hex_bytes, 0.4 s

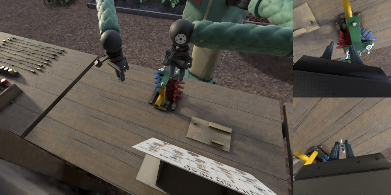R -164 553 568, 0 100 0, -71 0 71, 19. L 108 499 512, 1 100 0, -58 0 82, 47. Camera 698, -5 79 61, 100 6 0

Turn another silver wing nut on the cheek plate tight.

78B75549E7FC805964FFF6398E67FE7FC804646922
